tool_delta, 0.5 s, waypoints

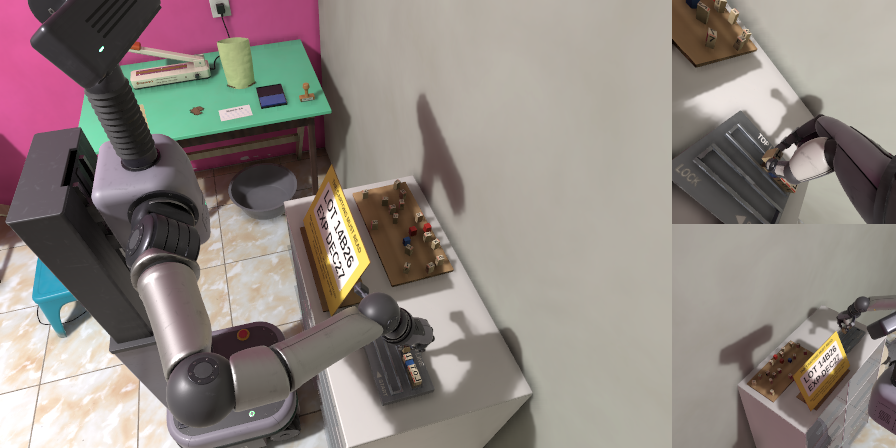R 128 832 383, -11 99 -3, 96 12 25, 5, tips 13 27 104, 13 51 105, 6 38 53, -8 36 47. Base. Camera 899, -1 76 65, 100 2 0

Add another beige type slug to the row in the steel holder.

R500503522501501500495t501509498i502492498m500500500r500500500 B500500500
